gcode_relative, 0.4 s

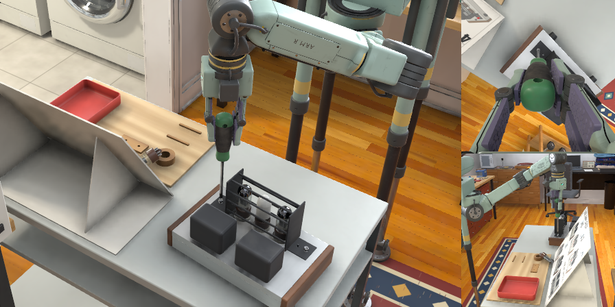R 725 -75 231, 0 0 -100, -55 84 0, 31. Base. Camera 1631 356 1037, -69 -32 -65, -45 89 4

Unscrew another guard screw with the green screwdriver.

G91 G1 X0.2 Y0.0 Z-6.7 A0.0 B-0.1 C-13.0 S18.8
